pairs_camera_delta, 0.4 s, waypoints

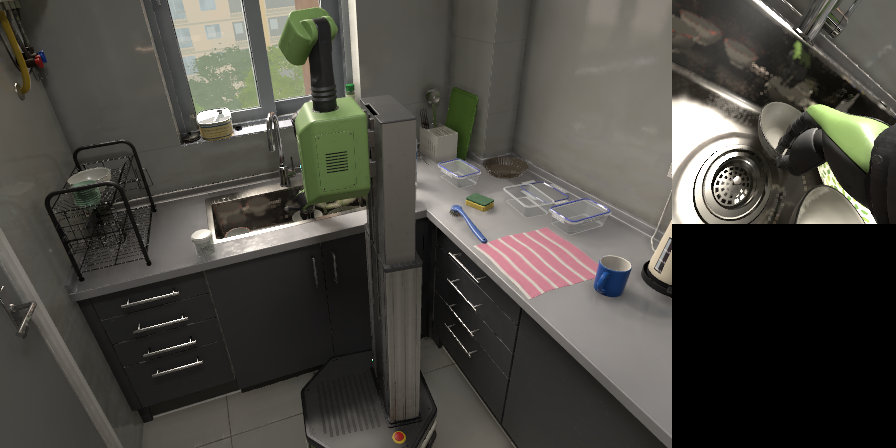R -134 0 2015, 8 81 58, -7 -58 81, 0, tips 16 40 124, 22 54 125, 4 54 124, -12 57 121. Base. Camera 1710, -8 -86 -51

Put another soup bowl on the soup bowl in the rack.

position x=+2 y=-4 z=-3 rotation rx=+0.0 ry=-0.9 rz=-0.5 thumb thumb_x=+5 thumb_y=+40 thumb_z=-23 index index_x=-3 index_y=-21 index_z=-11 middle middle_x=+1 middle_y=-11 middle_z=-6 ring ring_x=+0 ring_y=-5 ring_z=-2 | base forward=+0 left=+0 turn_left=+0.0
